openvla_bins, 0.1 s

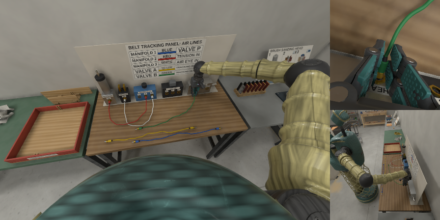R 233 -137 1000, 1 60 80, -99 12 -9, 13. Base. Head -3 53. Camera 781, 0 -60 -80

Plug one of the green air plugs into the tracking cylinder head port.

128 127 129 128 128 128 0 128 128 128 128 128
